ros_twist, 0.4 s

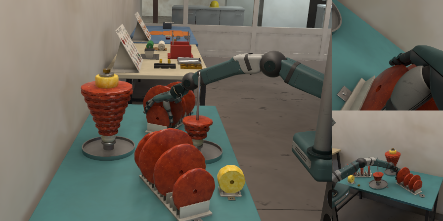R 479 690 84, 16 14 -98, 45 87 20, 96, tips 15 -20 119, 22 113 121, 4 110 124. Base. Camera -1192 710 665, 95 -3 -31, -3 -100 2

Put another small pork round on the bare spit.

twist: {linear: {x: -0.001, y: -0.002, z: 0.000}, angular: {x: 0.00, y: 0.00, z: 0.01}}
gripper: {position: 0.084}
thumb: {thumb_x: 0.003, thumb_y: 0.052, thumb_z: 0.010}
index: {index_x: -0.003, index_y: -0.032, index_z: 0.009}
middle: {middle_x: -0.001, middle_y: -0.012, middle_z: -0.002}
cmd_vel: {linear: {x: 0.000, y: 0.000}, angular: {z: 0.000}}
